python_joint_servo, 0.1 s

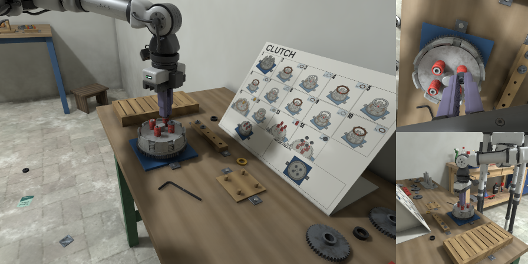R joints -31 102 93 120 -99 -82 -163, 604 -206 107, 0 0 -100, 96 -26 0, 9. Torso joints 623. Base. Camera 71 -459 392, 83 25 -51, 31 -95 5
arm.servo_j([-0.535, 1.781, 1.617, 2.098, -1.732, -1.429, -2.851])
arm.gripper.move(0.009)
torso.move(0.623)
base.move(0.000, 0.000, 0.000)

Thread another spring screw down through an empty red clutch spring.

arm.servo_j([-0.534, 1.771, 1.610, 2.095, -1.727, -1.441, -2.680])
arm.gripper.move(0.000)
